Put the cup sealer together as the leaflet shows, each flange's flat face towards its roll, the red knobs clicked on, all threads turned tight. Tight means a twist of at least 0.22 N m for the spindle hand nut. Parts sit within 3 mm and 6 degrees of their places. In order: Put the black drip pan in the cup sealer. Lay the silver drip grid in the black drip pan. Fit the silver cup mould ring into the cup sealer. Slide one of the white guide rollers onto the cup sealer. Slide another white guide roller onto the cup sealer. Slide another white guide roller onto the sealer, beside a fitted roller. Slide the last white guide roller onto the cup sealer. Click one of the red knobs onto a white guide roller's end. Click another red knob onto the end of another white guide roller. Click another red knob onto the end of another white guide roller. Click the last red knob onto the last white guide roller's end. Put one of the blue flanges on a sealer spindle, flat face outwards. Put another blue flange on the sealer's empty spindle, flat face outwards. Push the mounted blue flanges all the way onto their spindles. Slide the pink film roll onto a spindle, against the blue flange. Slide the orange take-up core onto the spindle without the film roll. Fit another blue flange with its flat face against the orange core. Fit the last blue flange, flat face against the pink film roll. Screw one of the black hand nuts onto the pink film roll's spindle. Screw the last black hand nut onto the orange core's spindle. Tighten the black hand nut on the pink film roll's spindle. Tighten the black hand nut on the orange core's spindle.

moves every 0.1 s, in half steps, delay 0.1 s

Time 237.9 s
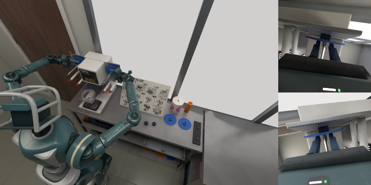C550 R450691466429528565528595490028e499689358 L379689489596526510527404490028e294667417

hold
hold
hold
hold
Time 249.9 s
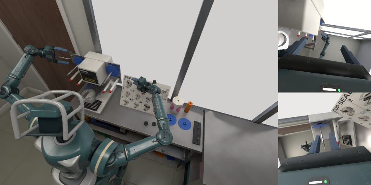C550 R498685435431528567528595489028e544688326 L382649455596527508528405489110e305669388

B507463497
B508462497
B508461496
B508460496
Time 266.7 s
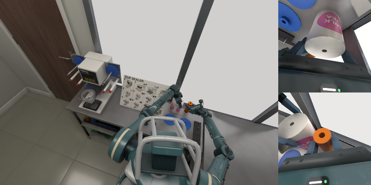C550 R619753431468551580593501537037e635713313 L597749434539592508479500598099e522716380

hold
hold
hold
hold
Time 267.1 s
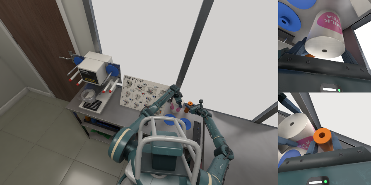C550 R619753431468551580593501537037e635713313 L597749434539592508479500598099e522716380

hold
hold
hold
hold
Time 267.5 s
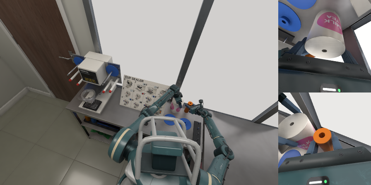C550 R619753431468551580593501537037e635713313 L597749434539592508479500598099e522716380

hold
L500484500
L499462497
L499430490505502498500
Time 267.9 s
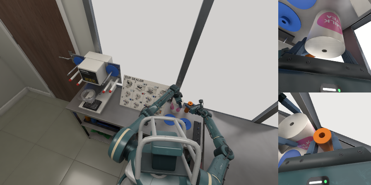C550 R619753431468551580593501537037e635713313 L597749434539592508479500598099e522716380

R501498498 L495406479512506495500
R501484498 L487402461521510495500
R498466499 L480408444529512493500
R493442492502498496500 L477414433533514493500
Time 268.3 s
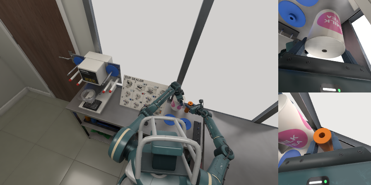C550 R619752431468551580593501537037e635713313 L596733430541590514483493598099e520716381

R487426482505494491500 L476412430536514492500
R473426465508488481500 L476412435536516492500
R460434451508482472500e540438463 L472412437537516490500
R453442443509480471500e537440461 L463416455537516490500
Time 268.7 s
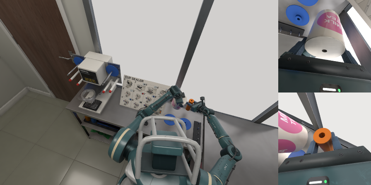C550 R617739428468551580591493541037e641704309 L591716416547583531492469595099e515723382

R453444440510480469500e531442464 L456418472537514490500
R453446440510480469500 L446422496536514492500
R453444440510480469500 L437426512536514492500
R451444439510478469500 L429426523539516491500
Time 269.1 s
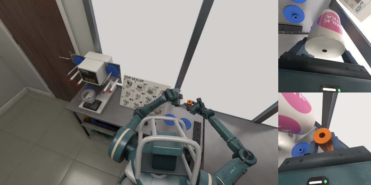C550 R607727415468552579580470552037e648692301 L582700409555570545499446584099e508722385

R452446442510480469500 L428428527539514491500
R453444443511480467500 L428428527537514490500
R453444440511480467500 L428430527537514490500
R453444440510480469500e502454479 L427430526539514491500
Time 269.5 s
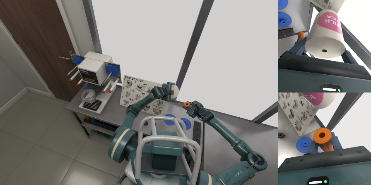C550 R596713402469554579560447560037e652681294 L566684415566551555504424565099e490721390

R454444441510480469500 L427430526539514491500
R454446441510480469500 L427428526539514491500
R455448444509480471500 L428428525537512490500
R462454452507484474500 L428428525537512490500
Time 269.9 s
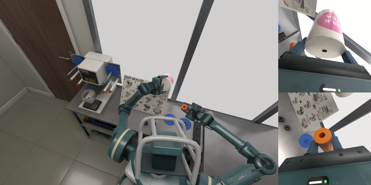C550 R586702389470555578537431562037e652672289 L550670421575532559506410542099e476720391

R469462461507486479500 L428428525539514491500e450504491
R478474473506490485500 L430432524539512491500
R488486484502494492500 L433434523536512492500
R495492493500498496500 L439442520532510492500
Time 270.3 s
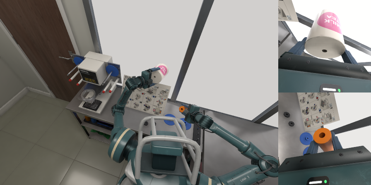C550 R581695383471555578522424562037e651668288 L537658425581515557504402520099e468720390

L452452513525508491500
R499500497 L470466509519506494500
L482476504514504496500
L493486501
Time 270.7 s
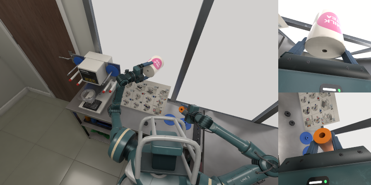C550 R580694382471556578520424562037e651667288 L526648429585502553501400503099e462719389

hold
L501494498
hold
L499494497505500496500
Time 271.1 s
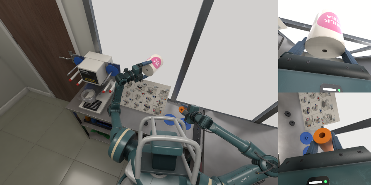C550 R580694382471556578520424562037e651667288 L525647429585501552501400501099e462719389

hold
hold
L501494498505500498500
hold
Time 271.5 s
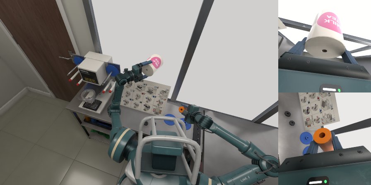C550 R580694382471556578520424562037e651667288 L525647429585500552500400500099e462719389

hold
hold
hold
hold
